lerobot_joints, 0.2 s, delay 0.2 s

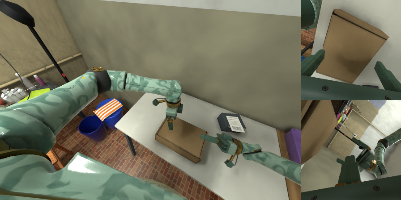R joints 54 45 -101 69 -13 79 60, 402 -147 185, 1 100 1, -75 0 67, 0. L joints 78 17 -97 85 105 -82 2, 448 15 194, -2 -17 -99, 100 -1 -2, 110. Torso joints 485. Base. Camera 102 26 701, 64 23 -74, 33 -94 0
{"right_j1.pos": 53.6, "right_j2.pos": 45.0, "right_j3.pos": -101.1, "right_j4.pos": 68.9, "right_j5.pos": -13.4, "right_j6.pos": 79.0, "right_j7.pos": 59.5, "right_grip.pos": 0, "left_j1.pos": 77.7, "left_j2.pos": 16.8, "left_j3.pos": -97.1, "left_j4.pos": 84.9, "left_j5.pos": 105.0, "left_j6.pos": -81.8, "left_j7.pos": 2.0, "left_grip.pos": 100, "t1.pos": 484.7, "forward.pos": 0.0, "left.pos": 0.0, "turn_left.pos": 0.0}

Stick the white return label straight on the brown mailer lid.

{"right_j1.pos": 53.7, "right_j2.pos": 48.0, "right_j3.pos": -99.4, "right_j4.pos": 70.2, "right_j5.pos": -14.4, "right_j6.pos": 73.3, "right_j7.pos": 54.5, "right_grip.pos": 40, "left_j1.pos": 72.5, "left_j2.pos": 20.1, "left_j3.pos": -90.6, "left_j4.pos": 76.5, "left_j5.pos": 108.7, "left_j6.pos": -78.7, "left_j7.pos": -22.3, "left_grip.pos": 28, "t1.pos": 484.7, "forward.pos": 0.1, "left.pos": -0.1, "turn_left.pos": 0.0}
